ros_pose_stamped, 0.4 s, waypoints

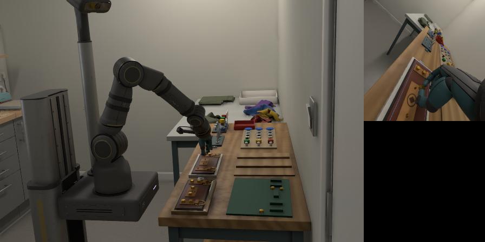R 353 282 41, 0 0 -100, 26 97 0, 3, tips 15 27 90, 15 49 92, 5 37 57. Base. Camera 585 -1309 546, -19 96 -22, 98 19 -6
pose: {position: {x: 0.3534, y: 0.2822, z: 0.0407}, orientation: {x: 0.129, y: 0.992, z: 0.000, w: 0.002}}
gripper: {position: 0.0030}
thumb: {thumb_x: 0.0147, thumb_y: 0.0272, thumb_z: 0.0904}
index: {index_x: 0.0152, index_y: 0.0488, index_z: 0.0918}
middle: {middle_x: 0.0053, middle_y: 0.0369, middle_z: 0.0572}
base: {forward: 0.0000, left: 0.0000, turn_left: 0.000}

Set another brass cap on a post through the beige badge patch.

pose: {position: {x: 0.3505, y: 0.2867, z: 0.0339}, orientation: {x: 0.128, y: 0.992, z: 0.002, w: 0.001}}
gripper: {position: 0.0000}
thumb: {thumb_x: 0.0154, thumb_y: 0.0299, thumb_z: 0.0898}
index: {index_x: 0.0155, index_y: 0.0465, index_z: 0.0909}
middle: {middle_x: 0.0052, middle_y: 0.0369, middle_z: 0.0571}
base: {forward: -0.0001, left: 0.0000, turn_left: 0.000}
